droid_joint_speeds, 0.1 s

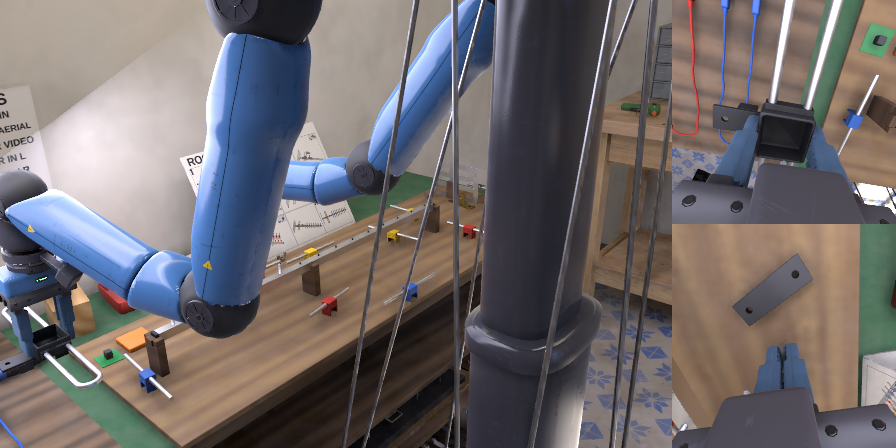R joints -18 27 61 0 -88 -72, 570 -57 65, 0 0 -100, 100 -1 0, 7. L joints 22 9 106 0 -112 -22, 461 369 169, 5 2 -100, 1 -100 -2, 49. Torso joints 797. Base. Camera -424 632 666, 66 -65 -38, -72 -70 -4

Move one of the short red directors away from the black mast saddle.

[0.01, 0.01, -0.06, 0.00, 0.05, -0.01, 1.00, -0.01, 0.00, 0.00, 0.00, 0.00, 0.01, 0.58, 0.000, 0.000, 0.000, 0.00]
